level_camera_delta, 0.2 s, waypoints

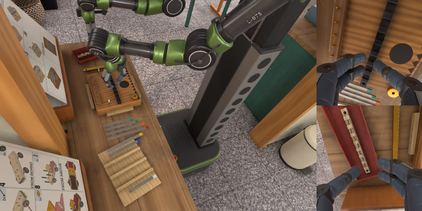R -246 662 871, 0 100 0, 38 0 -93, 28, tips 0 -23 145, 12 22 147, -12 22 147. L -113 716 622, -11 99 -7, 82 13 55, 12, tips 0 15 146, 12 -14 147, -12 -14 147. Base. Camera 808, 10 81 58, 99 -12 0

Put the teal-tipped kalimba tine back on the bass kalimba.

R500500500500500500501t500500501i500500500m500500500 L505488476503474498495t500496500i500503500m500503500 B500500500
